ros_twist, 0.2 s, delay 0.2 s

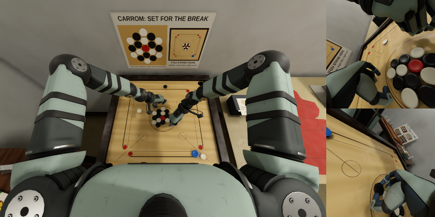R 366 -70 24, 0 0 -100, -55 84 0, 15, tips 14 20 90, 15 58 92, 6 38 54, -8 35 48. L 488 22 23, 0 0 -100, -50 87 0, 21, tips 14 -16 90, 14 -62 91, 6 -37 62, -8 -34 55. Base. Head 0 62. Camera 120 0 683, 47 0 -88, 0 -100 0

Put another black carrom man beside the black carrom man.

right_twist: {linear: {x: -0.006, y: 0.072, z: -0.021}, angular: {x: -0.01, y: -0.01, z: -0.09}}
right_gripper: {position: 0.000}
right_thumb: {thumb_x: 0.000, thumb_y: 0.000, thumb_z: 0.000}
right_index: {index_x: 0.000, index_y: 0.000, index_z: 0.000}
right_middle: {middle_x: 0.000, middle_y: 0.000, middle_z: 0.000}
right_ring: {ring_x: 0.000, ring_y: 0.000, ring_z: 0.000}
left_twist: {linear: {x: 0.191, y: -0.040, z: 0.000}, angular: {x: 0.00, y: 0.01, z: 0.69}}
left_gripper: {position: 0.021}
left_thumb: {thumb_x: 0.000, thumb_y: 0.000, thumb_z: 0.000}
left_index: {index_x: 0.000, index_y: 0.000, index_z: 0.000}
left_middle: {middle_x: 0.000, middle_y: 0.000, middle_z: 0.000}
left_ring: {ring_x: 0.000, ring_y: 0.000, ring_z: 0.000}
cmd_vel: {linear: {x: 0.000, y: 0.000}, angular: {z: 0.00}}
head: {pan: 0.00, tilt: 0.00}
